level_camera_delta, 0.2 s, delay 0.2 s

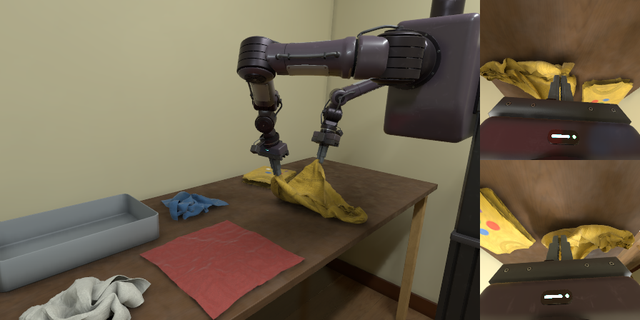R 355 330 1321, -24 94 -23, 68 0 -73, 4. L 145 328 1122, 26 94 23, -68 1 73, 3. Base. Camera 1271, 0 25 97, 100 -2 0

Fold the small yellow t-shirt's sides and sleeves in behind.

R513462486497500503499 L498461471507500493501 B500500500
